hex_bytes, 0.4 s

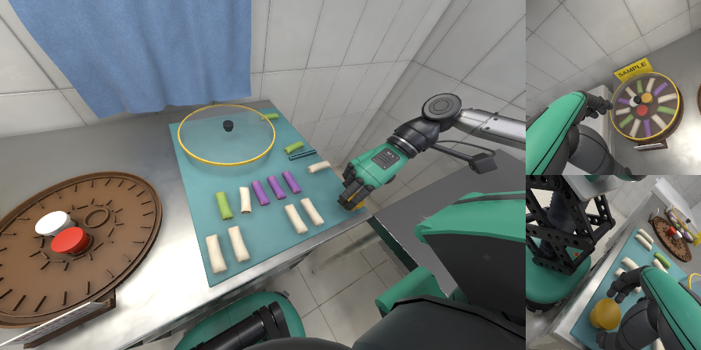R 262 341 223, 0 100 -1, -86 0 -51, 48, tips 14 14 124, 24 77 126, 6 76 125, -10 41 60, -22 41 54. L -535 88 -80, 0 100 0, 71 0 -71, 96, tips 15 12 123, 21 -106 124, 4 -106 125, -13 -107 122, -28 -104 102. Base. Head -26 38. Camera 387, 8 77 63, 99 -11 0

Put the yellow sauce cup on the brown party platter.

8137DF7DF8008008007F17FF80F8008008008008008008008017FF8207FD7FF813800800800800800800000800800800800800800800800800800800800800800800800800800800800
